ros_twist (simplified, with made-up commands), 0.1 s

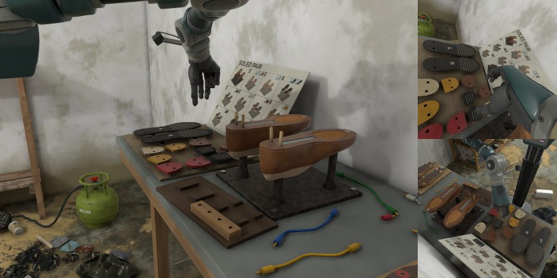R 523 48 1009, 0 0 -100, 69 72 0, 74, tips 15 3 124, 24 91 125, 6 91 125, -10 40 66, -21 39 60. Base. Camera 51 -860 1226, 46 83 -32, 87 -49 0

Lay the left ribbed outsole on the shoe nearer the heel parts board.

twist: {linear: {x: 0.000, y: 0.228, z: -0.077}, angular: {x: 0.01, y: -0.01, z: 0.73}}
gripper: {position: 0.074}
thumb: {thumb_x: 0.000, thumb_y: 0.000, thumb_z: 0.000}
index: {index_x: 0.000, index_y: 0.000, index_z: 0.000}
middle: {middle_x: 0.000, middle_y: 0.000, middle_z: 0.000}
ring: {ring_x: 0.000, ring_y: 0.000, ring_z: 0.000}
little: {little_x: 0.000, little_y: 0.000, little_z: 0.000}
cmd_vel: {linear: {x: 0.000, y: 0.000}, angular: {z: 0.00}}
